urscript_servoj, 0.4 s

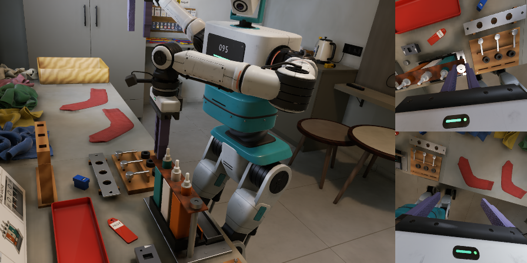R joints 147 57 -104 106 130 -113 53, 330 -283 1193, 0 0 -100, 0 -100 0, 128. L joints 93 42 -88 102 -87 93 -133, 461 182 945, 1 0 -100, -23 -97 0, 25. Torso joints 345. Base. Camera 845 884 1362, -53 -75 -40, -84 54 10
servoj([2.5592, 0.9926, -1.8227, 1.8458, 2.2628, -1.9788, 0.9316]) # right
rq_move(0) # right
servoj([1.6296, 0.7301, -1.5397, 1.7849, -1.5209, 1.6263, -2.3195]) # left
rq_move(205) # left
set_torso([0.345])
set_base([0.000, 0.000, 0.0000])

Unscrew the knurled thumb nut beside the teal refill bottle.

servoj([2.5612, 0.9894, -1.8213, 1.8399, 2.2650, -1.9821, 0.9306]) # right
servoj([1.6367, 0.7314, -1.5442, 1.7798, -1.5099, 1.6247, -1.4315]) # left
rq_move(255) # left
set_torso([0.343])
set_base([0.000, 0.000, 0.0003])
